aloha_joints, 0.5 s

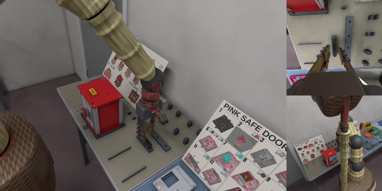R joints 17 15 44 85 0 36 -108, 558 -164 871, 0 0 -100, 100 0 0, 32. Torso joints 233. Base. Camera 207 -564 1514, 48 60 -63, 81 -58 7
[0.305, 0.263, 0.760, 1.487, 0.006, 0.629, -1.877, 0.24, 0.233, 0.000, 0.000, 0.000]

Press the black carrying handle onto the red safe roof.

[0.300, 0.263, 0.763, 1.488, 0.002, 0.622, -1.870, 0.24, 0.233, 0.000, 0.000, 0.000]
